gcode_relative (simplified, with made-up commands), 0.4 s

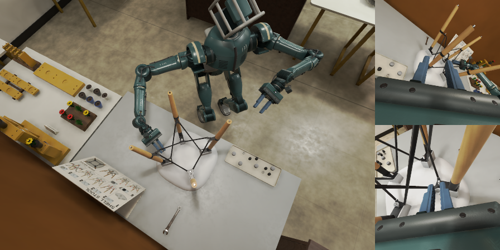R 492 -569 877, 78 35 -52, 40 -92 -2, 12. L 510 -33 1085, 48 -84 -25, -69 -54 49, 34. Base. Camera 881 -469 2003, -40 7 -91, 30 95 -6

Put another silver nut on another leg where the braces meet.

T1 G91 G1 X11.9 Y2.8 Z-5.0 A0.0 B0.0 C0.0 S0.0
